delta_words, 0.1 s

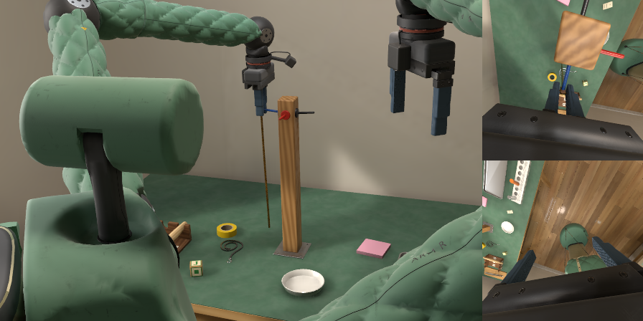R 251 315 930, 0 100 0, 28 0 -96, 110. L 25 522 1659, 0 100 0, -37 0 -93, 13. Camera 944, -2 37 93, 100 6 0

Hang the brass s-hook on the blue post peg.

R right 0 tipaway 0 L right 0 close 3
